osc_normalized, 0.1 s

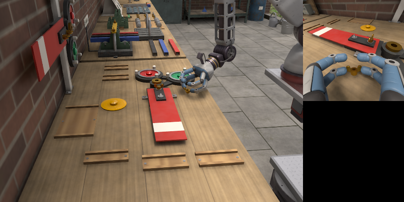R 789 -5 40, 78 44 -44, 49 -87 -1, 20, tips 18 -21 129, 18 16 128, -18 25 131, -18 -24 130. Base. Camera 1018 1017 522, -7 -88 -47, -100 9 -1

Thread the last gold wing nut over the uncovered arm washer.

[0.000, 0.000, 0.000, 0.000, 0.000, 0.000, 0.68, 0.000, 0.000, 0.000, 0.000, 0.000, 0.000, 0.000, 0.000, 0.000, 0.000, 0.000, 0.000, 0.000, 0.000, 0.000]
